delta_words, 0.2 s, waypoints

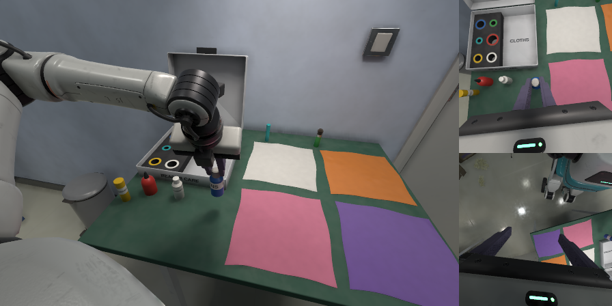R 385 22 -39, 0 100 0, -79 0 62, 128. L -35 335 389, 5 89 45, 99 0 -13, 21. Base. Head 38 36. Camera 495, 0 59 81, 100 0 0

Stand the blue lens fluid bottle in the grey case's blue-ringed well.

R right 0 L left 15 up 10 away 29 ccw 1 close 3 B500500500 E499500
